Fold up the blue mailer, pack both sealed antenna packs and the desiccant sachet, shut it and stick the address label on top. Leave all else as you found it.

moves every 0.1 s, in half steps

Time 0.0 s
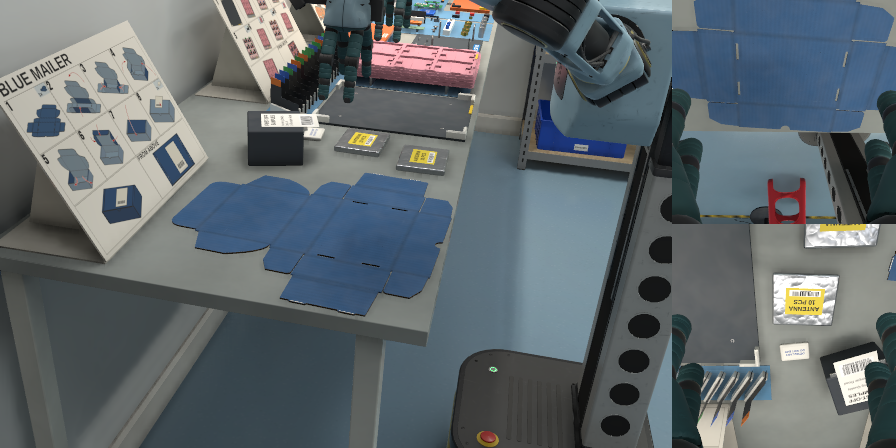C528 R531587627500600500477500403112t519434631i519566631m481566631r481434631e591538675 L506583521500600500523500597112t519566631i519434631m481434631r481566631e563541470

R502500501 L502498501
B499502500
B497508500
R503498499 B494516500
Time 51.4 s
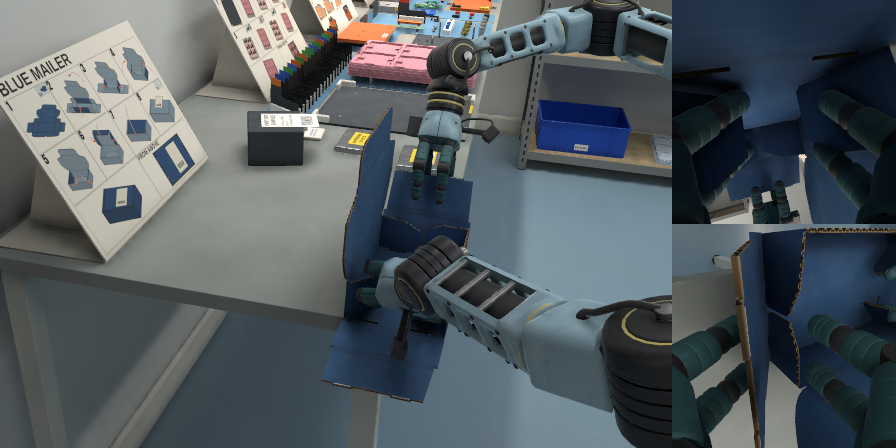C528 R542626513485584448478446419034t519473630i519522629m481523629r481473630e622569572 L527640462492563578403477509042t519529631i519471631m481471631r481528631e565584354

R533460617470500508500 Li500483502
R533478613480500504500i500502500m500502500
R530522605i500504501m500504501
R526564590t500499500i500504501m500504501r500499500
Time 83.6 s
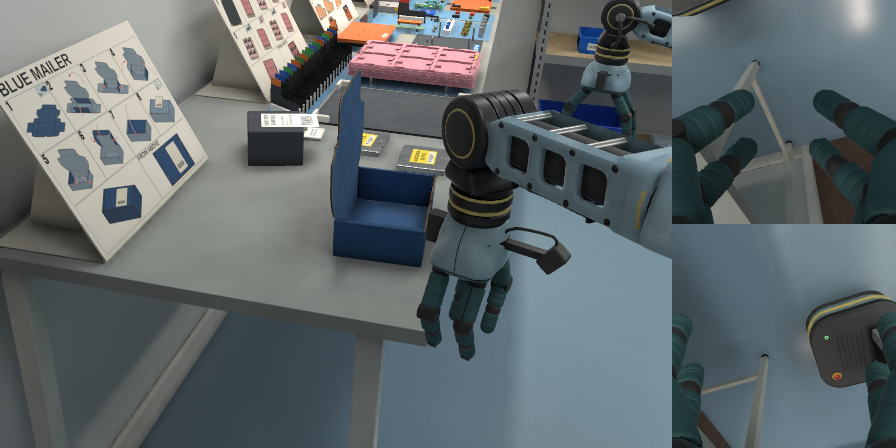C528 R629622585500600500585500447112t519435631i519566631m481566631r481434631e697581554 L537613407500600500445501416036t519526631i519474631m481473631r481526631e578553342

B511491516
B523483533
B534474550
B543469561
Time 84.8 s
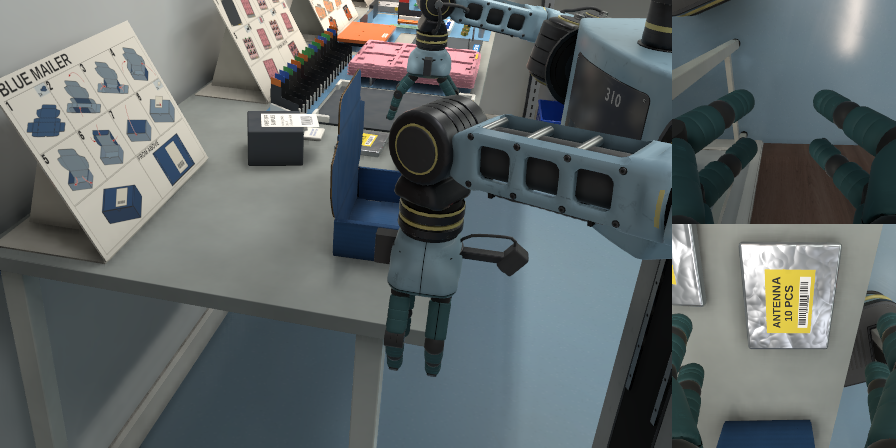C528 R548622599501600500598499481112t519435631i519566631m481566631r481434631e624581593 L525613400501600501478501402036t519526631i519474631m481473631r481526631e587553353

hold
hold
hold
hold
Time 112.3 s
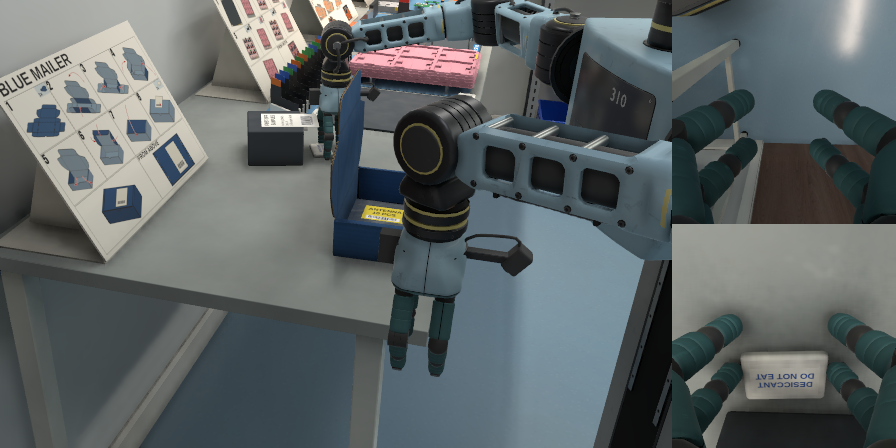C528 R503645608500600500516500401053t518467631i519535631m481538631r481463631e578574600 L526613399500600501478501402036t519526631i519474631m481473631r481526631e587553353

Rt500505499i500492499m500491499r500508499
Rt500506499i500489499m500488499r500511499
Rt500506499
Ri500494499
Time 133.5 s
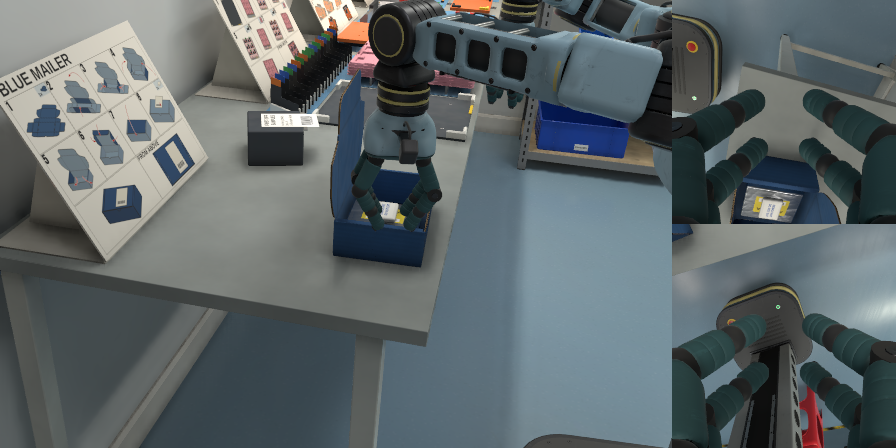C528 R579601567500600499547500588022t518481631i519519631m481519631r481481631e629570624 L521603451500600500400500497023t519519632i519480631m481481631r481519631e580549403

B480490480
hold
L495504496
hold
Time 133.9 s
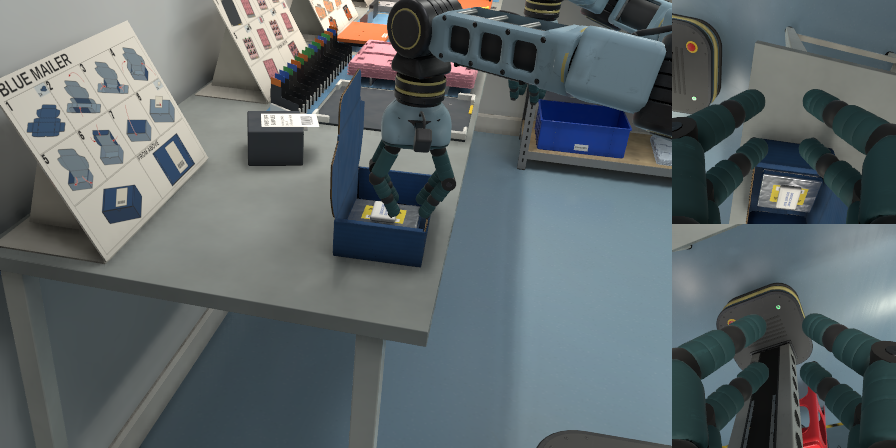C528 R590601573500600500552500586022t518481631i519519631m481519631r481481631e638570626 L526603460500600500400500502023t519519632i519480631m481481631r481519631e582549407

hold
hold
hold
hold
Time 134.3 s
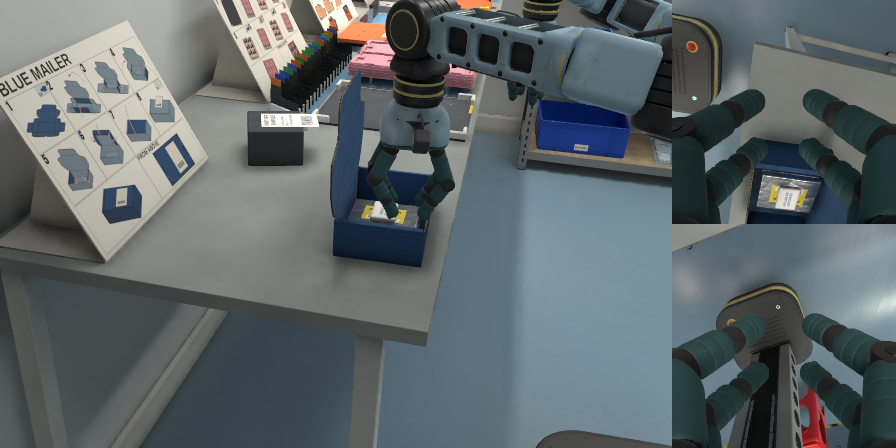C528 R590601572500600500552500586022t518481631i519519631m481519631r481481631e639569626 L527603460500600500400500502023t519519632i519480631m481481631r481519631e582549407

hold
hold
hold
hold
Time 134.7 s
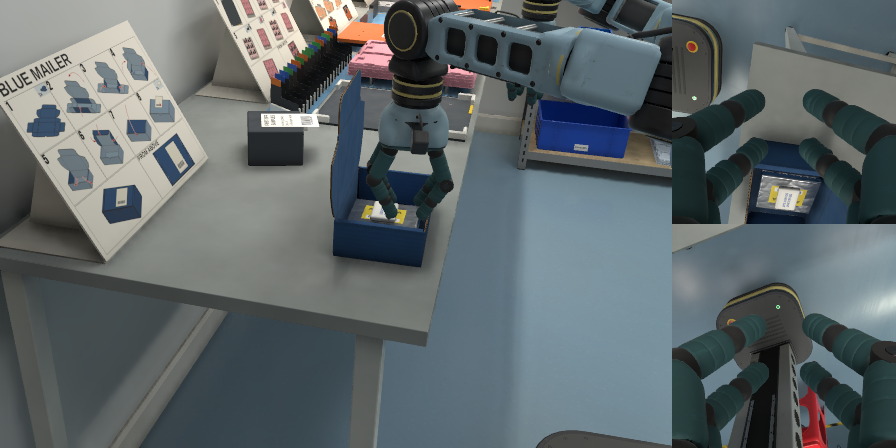C528 R589601572500600500552500586022t518481631i519519631m481519631r481481631e639569626 L526603460500600500400500502023t519519632i519480631m481481631r481519631e582549407

R470498503497474505500 L492498507496536503500
R433500506495448511500 L482498514495572506500
R405500508493426514500 L475498521491602509500
R396500510494420517500 L471496524489612508500
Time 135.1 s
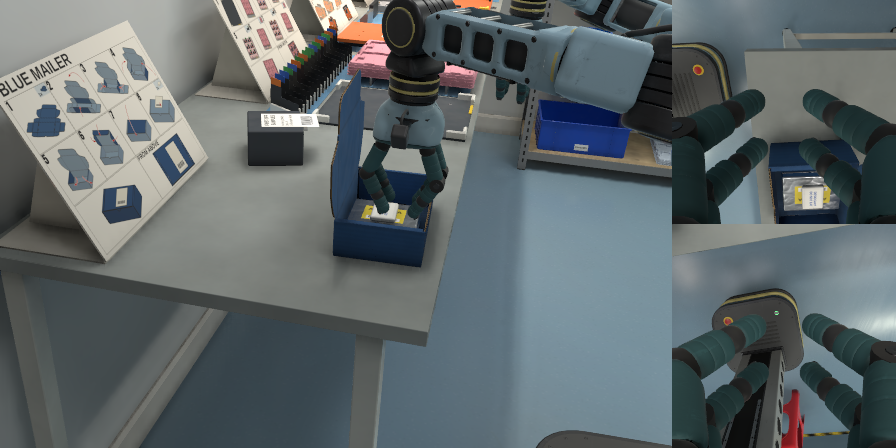C528 R583601573498600498537503593022t518481631i519519631m481519631r481481631e635570625 L525603461498600498403499525023t519519632i519480631m481481631r481519631e581549409

R396500510496418518500 L471494524487614509500
R396498510499418522500 L474494523483614508500e482496534
R396498510501416522500 L474496523482614505500e484494534
R396498510501418525500 L474496523482614505500
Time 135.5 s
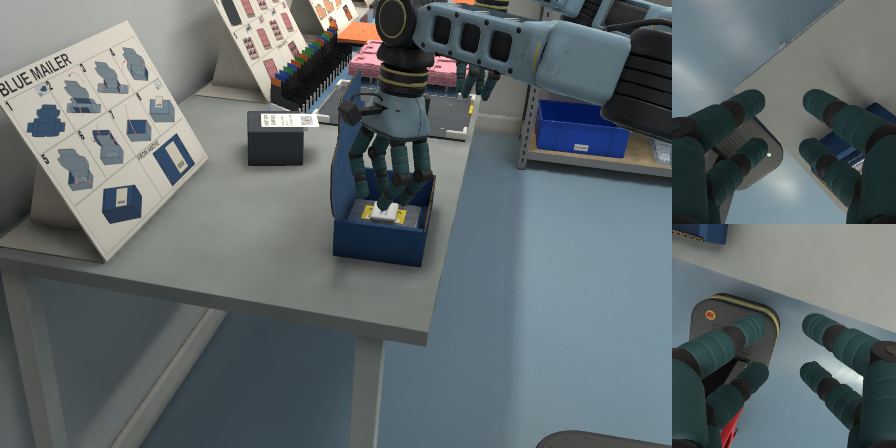C528 R564601575490599491485507599022t518481631i519519631m481519631r481481631e627572622 L519602465491599493444501583023t519519632i519480631m481481631r481519631e578549414

R396500510501418525500 L472496522483614503500
R396500510503418526500 L472496522486614502500
R396500510505418527500 L470496521492616503500
R396500510506420529500 L470496521498616504500
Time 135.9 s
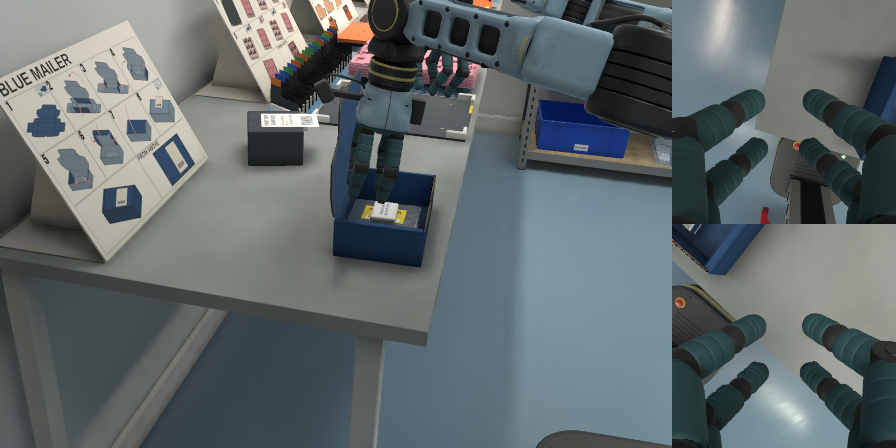C528 R546601576483597485442502581022t518481631i519519631m481519631r481481631e620573617 L514602469485599493506508599023t519519632i519480631m481481631r481519631e576549418

R396500510510420531500 L471496519505616504500
R395498508511422532500 L472494518507616508500
R395500502511424532500 L472496518508614511500e499516493
R401502489512430530500 L472496518508614515500
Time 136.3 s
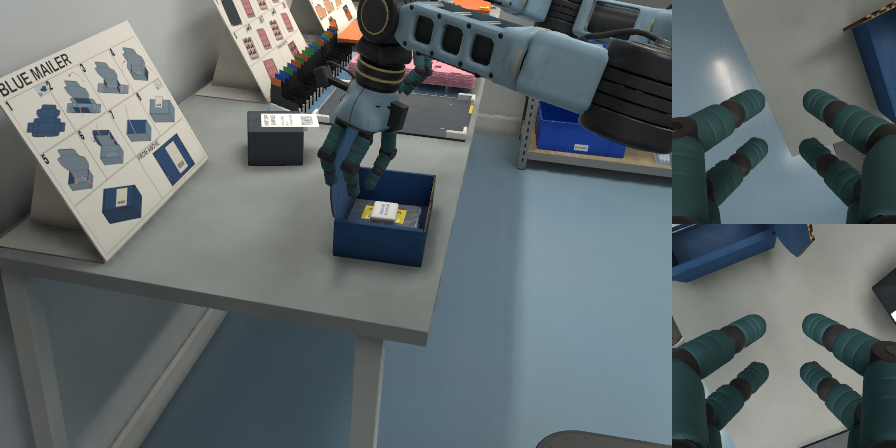C528 R528601577475595480413487548022t518481631i519519631m481519631r481481631e611573611 L508601473482598507565507575023t519519632i519480631m481481631r481519631e575553417

R425510462509448524500 L471496519509614519500
R448516436506470516500 L472496522509612524500
R469518419 L476500537509608528500
R481518418 L483506554509598528500
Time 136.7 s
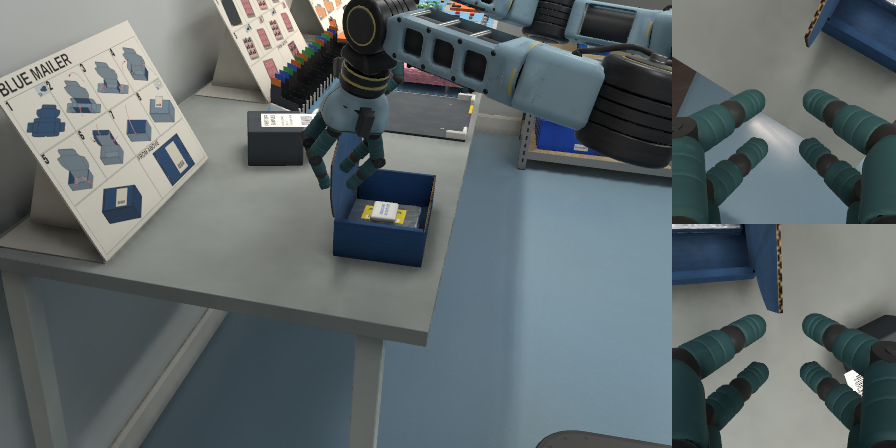C528 R517603569471593477406477527022t518481631i519519631m481519631r481481631e604573603 L503601477480595523596515522023t519519632i519480631m481481631r481519631e574556417

R487518425 L496514580505568522500
R490518436 L509522599503536512500
R494512455 L517524605
L519522595
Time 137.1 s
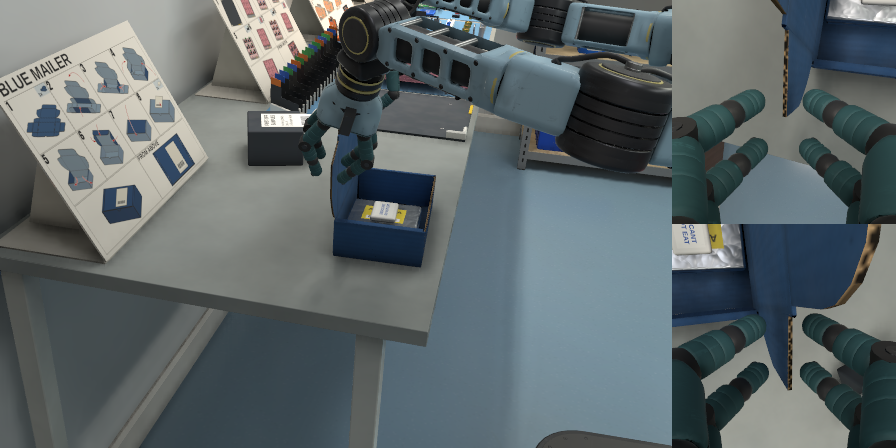C528 R515606558470593478407476526022t518481631i519519631m481519631r481481631e601574598 L503604492480593531597523493023t519519632i519480631m481481631r481519631e571559423

L515514562
L510508531
L505502509
hold
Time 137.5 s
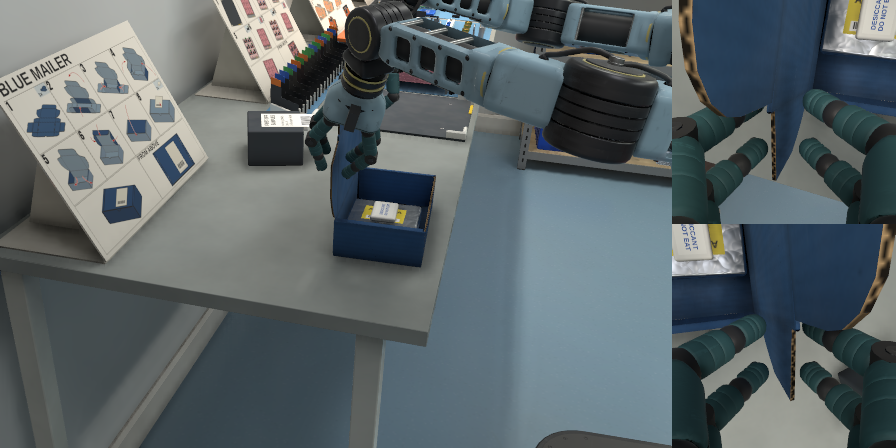C528 R515606557470593477407476526022t518481631i519519631m481519631r481481631e601574598 L504606500480593531597524493023t519519632i519480631m481481631r481519631e570559428

hold
hold
R507498494492538503500 L507496503509466500500e504490491
R510496489483576503500 L513496506517432497500e509482482
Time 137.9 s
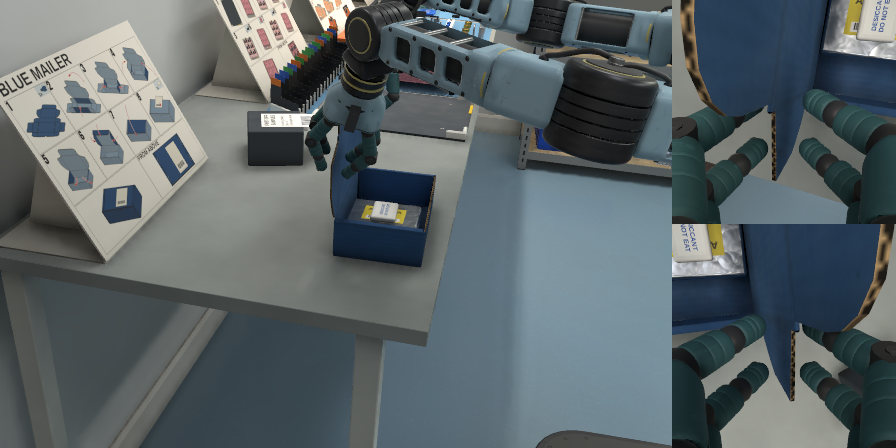C528 R515606557469592478408476530022t518481631i519519631m481519631r481481631e601574598 L504606500479592532597524497023t519519632i519480631m481481631r481519631e570559427

R518494486476602504500 L518494504524406496500
R525492490473604505500 L524492500525402494500
R528494493475598506500 L527494495524406496500
R529498494478590505500 L529496496522412495500
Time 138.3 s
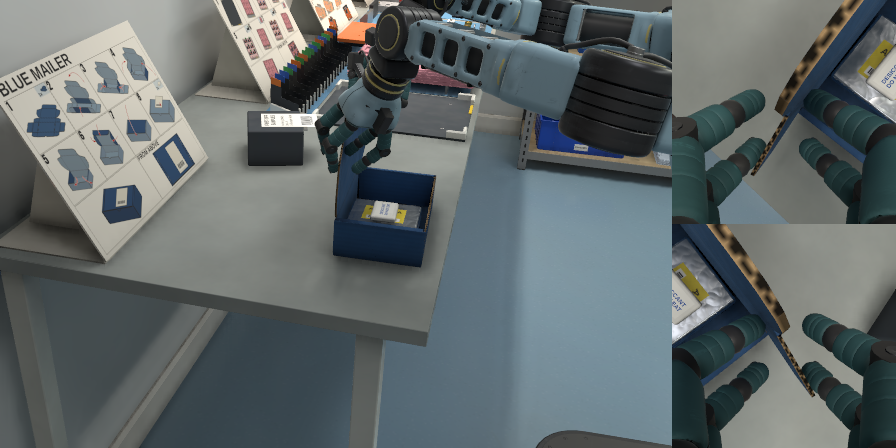C528 R517605555457589486435480573022t518481631i519519631m481520631r481481631e604576603 L506605500466589529588519543023t519520632i519480631m481480632r481519631e572555422

R531500490480578504500 L532498497520420496500t500499499
R532500489483570503500t500501500 L536500499518430495500m500503499
R532502484483566503500t500502500m500497499 L537502502517434497500t500496499m500504499
R531502481483564503500m500496499 L535502505515436496500t500496499m500505499
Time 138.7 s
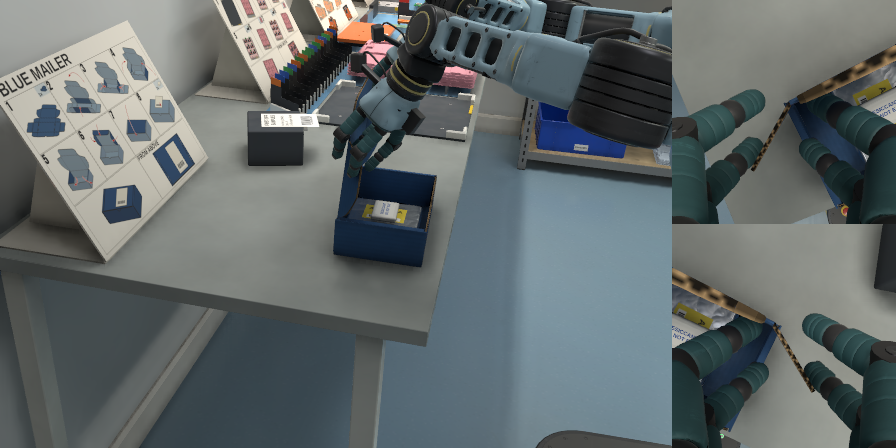C528 R522605554451587498478490597024t518479631i519519631m481522632r481481631e605577604 L512605500456587521558510581025t518522632i519480631m481478632r481519631e573553421

R526504477483564503500t501503500 L532504511515436496500t500495499e498482523
R522504473485562504500t501503500m500495498 L532504517515438496500m500506498
R519506469488556503500m500494498 L530506521514444498500m500506498
R517506468488548501500t500507500i500495500m500496499r500506500 L527506522512452497500t500494500i500505500m500504499r500494500
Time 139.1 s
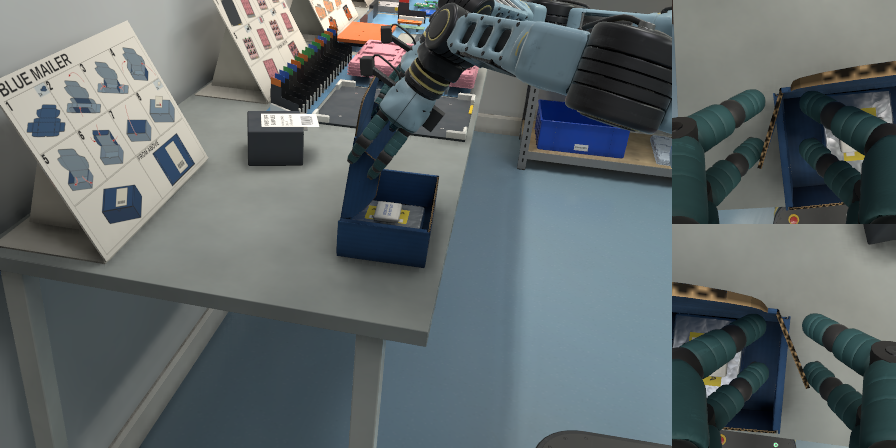C528 R526606550450586508512498599021t519482631i519519631m481521631r481481631e603577601 L516606502451586512526502596020t518517631i519480631m481479631r481519631e573550425

R513506477491534500500m500498500 L521504517508464497500m500502500
R507502486493524501500t500506500i500495500m500499500r500506500 L513502510505476498500i500506500m500501500
R504500495496520500500t500506500i500495500r500506500 L507500503505480498500t500496501i500506500r500494500
R503500499496520500500t500506500i500495500r500506500 L504500502505480498500t500495500i500501499r500494499
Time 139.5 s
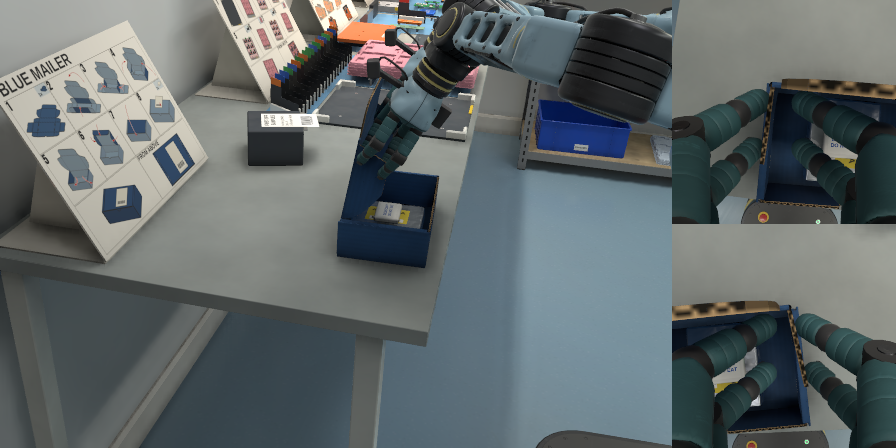C528 R527607548451587512528503596011t518488631i519515631m481522632r481487631e601578598 L519607504450587507510498599013t518512631i519484632m481478632r481513631e572549428

R504498502496520500500t500506500i500499500r500506500 L503500499505480498500t501495500r500494500
R504498502495518502500t500505500r500506500 L501500498504482500500t501494500i500500499r500495500
Rt500503498i500494498m500493498r500505498 L502498496503488499500r500495500
R506500501499508502500t500508495i500485494m500483494r500512493 L504500497501492503500t500497498i500506498m500508497r500495497
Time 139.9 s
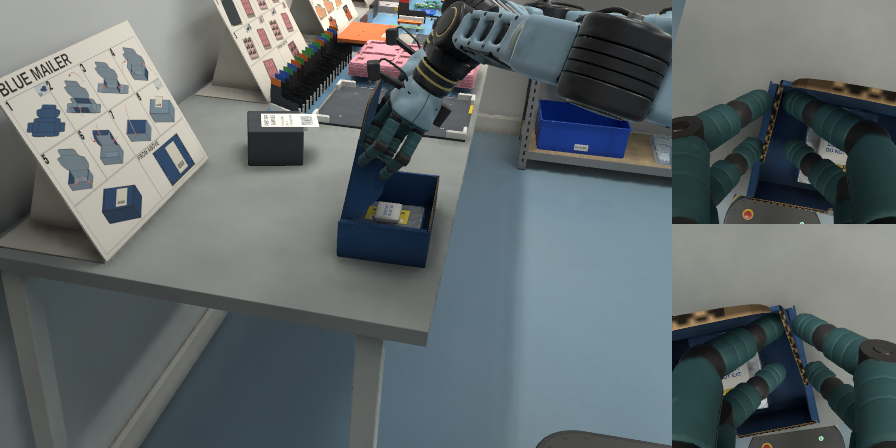C528 R527607548453587515539505592003t518494632i519512631m481522632r481494631e600578597 L519607503450587504499495600005t519506632i519485631m481478632r481506631e572549430

R516508499503504512500t500514492i500477489m500475490r500519488 L515508496503496512500t500493495i500515494m500517494r500488493
R529518496504502524500t500515491i500479488m500476489r500518488 L529518494504498524500t500488492i500522490m500525490r500483489
R540528495507500537500i500481489m500483492r500513492 L540528490507500537500t500486492i500520490m500523490r500483489
R545534493509500546500 L545532488510500545500i500517492m500517493r500487492
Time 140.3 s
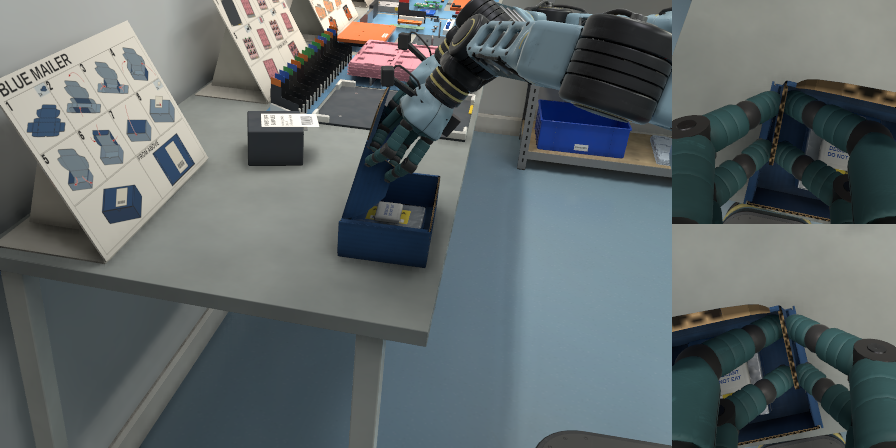C528 R530609547443581517539508592000t518494630i519507630m481515630r481501627e603580601 L522609503441581505498492600000t519506630i519492629m481485630r481499627e573549427

R545540493509500551500t500515493i500482490m500484493 L545538490510500549500t500487493i500516492
R541544493511500552500 L542544491511500552500e492520503
R536546495510500549500e523528517 L537546493510500549500
R531546490507500545500e503480508 L532546493512500545500
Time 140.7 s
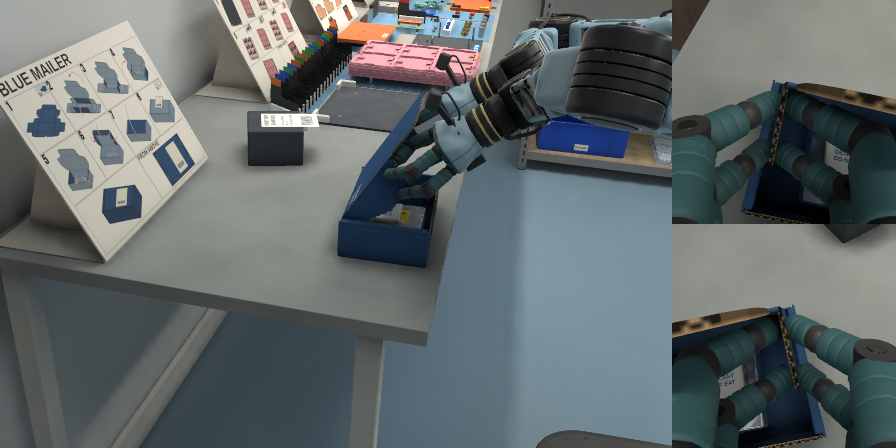C528 R537615546423560521536513592000t518494630i519507629m481515630r481501627e608586605 L528615501420560509502487599000t519505630i519492629m481485630r481499627e572552426

R527546486506500543500e472404485 L525546494511500543500
R523550489506500543500e439326432 L522546495511498543500e480542548
R519546498508500539500e431312388 L520544496510500540500e485508579
R509532509508502526500i500478489r500514491e451362397 L512530497507500528500e492490574
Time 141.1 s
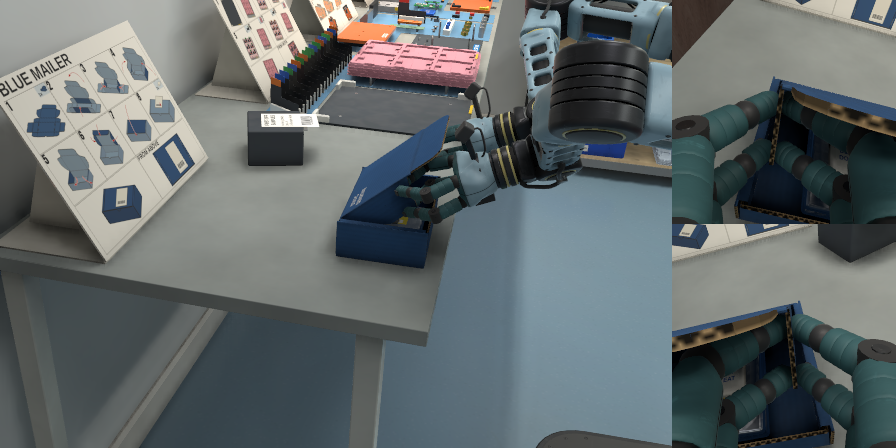C528 R541622544410537522531519593000t519497629i519510630m481514630r481500627e601566598 L532622501408537512505482598000t519504629i519491629m481486630r481500627e569557433

R502514514e477428436 L507514499t500489495i500518491r500486491e498482550
hold
hold
L500502500
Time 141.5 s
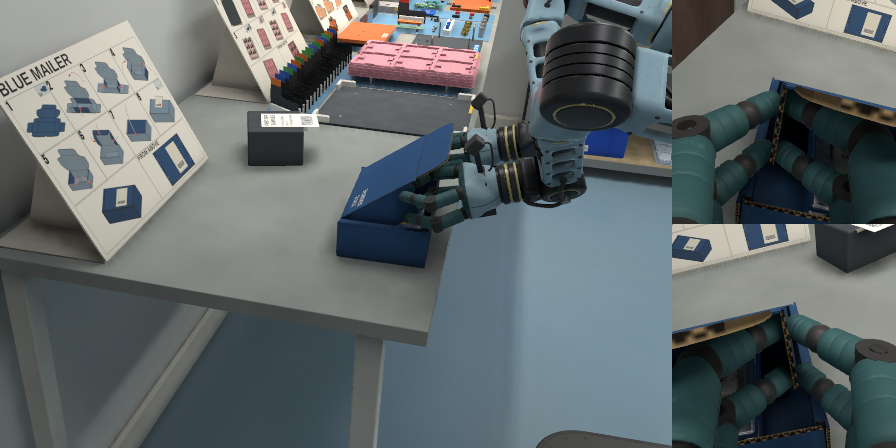C528 R542623545408531524530518593000t518495630i519508630m481514630r481500627e598557590 L533623500406531513507481598000t519505629i519491629m481486630r481500627e569555439

Rt500513493i500481490
Rt500506497i500491496m500493497r500506496
Rt500499500i500501500m500501500r500499500
Rt500498500i500503500m500502500r500498500
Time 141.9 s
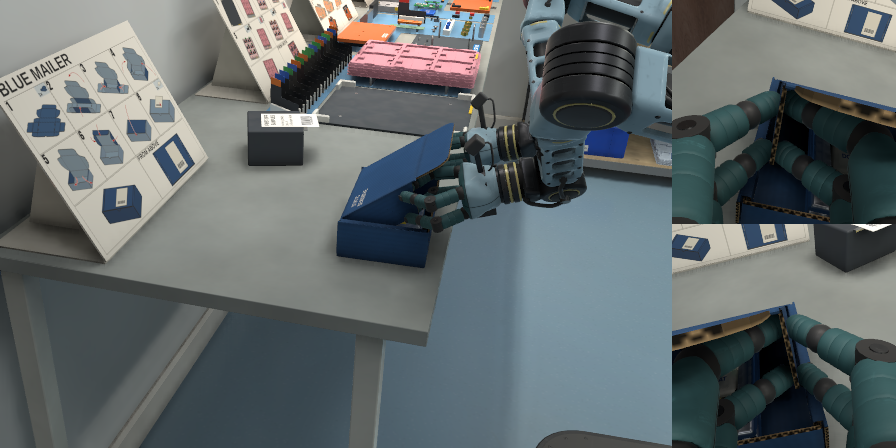C528 R542623545408531524531518593000t518493630i519509630m481516630r481500627e598557590 L533623500406531513507481598000t519505629i519492629m481486630r481500627e569555439

Rt500496500i500505500m500504500r500496500 Li500517491m500516493r500485490
Rt500487500i500512501m500511500r500484502
Rt500485500i500510501m500512500r500483503
Rt500485500m500508501r500485503
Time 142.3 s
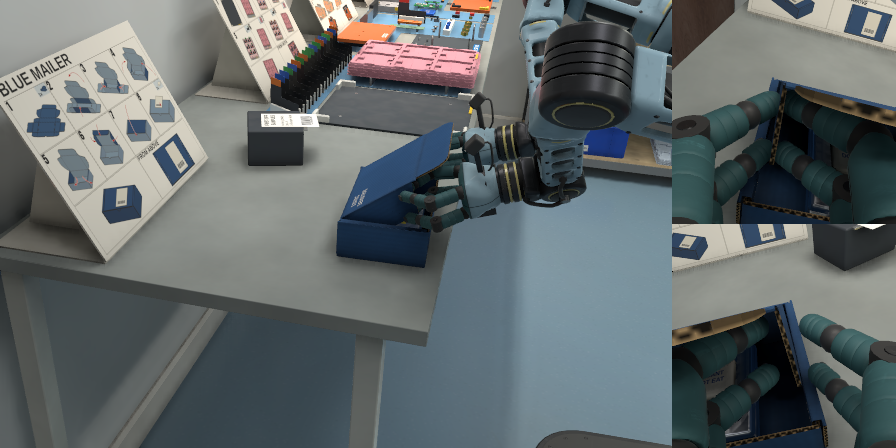C528 R541624546408532524531518593018t518483630i519517630m481525630r481489629e598557590 L533623501406531512507481598000t519505629i519492629m481486630r481500627e569555439

Rt500489501m500500501r500491502
R512492497m500494500r500495501
R531480495m500493500
R547470494t501499500i500501500
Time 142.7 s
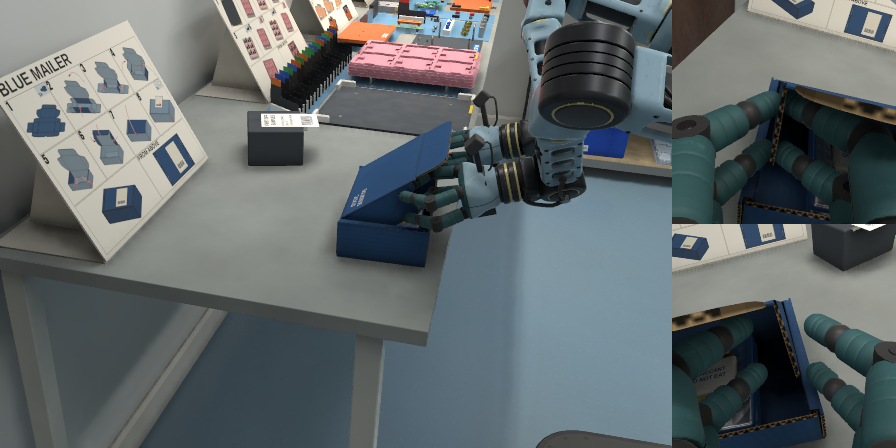C528 R544622545408532524531518593031t518473631i519520631m481522631r481480631e598556590 L533623501406531512507481598000t519505629i519492629m481486630r481500627e569555439

R557464492t501501500r500499500
R556468522499512502500t501502500m500499500
R550478572500532500500t500504500 Lr500484489
R540476594501536485500t500504500
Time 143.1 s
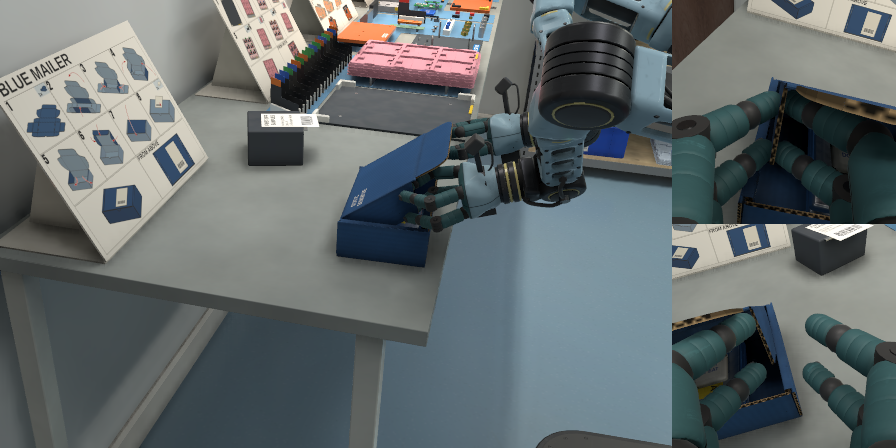C528 R553617551411532532539519590029t519476631i519521631m481521631r481479631e601554593 L533623501406531513507481598000t519505630i519492629m481486630r481500627e569555440

R531464579500526458500t499504500
R524448542498504435500
R521440512493484421500
R517436492487470419500
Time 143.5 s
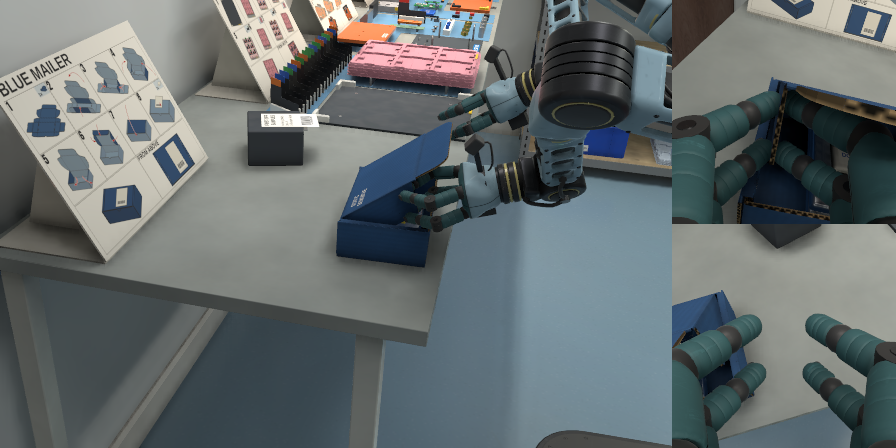C528 R556612559425556536547506588026t518479631i519521631m481521631r481479631e613546606 L533623501406531513507481598000t519505630i519492629m481486630r481499627e569555439

R514436484483464419500
R509436471479462424500
R502440454476460429500e516482499
R489452420479468446500e472478465
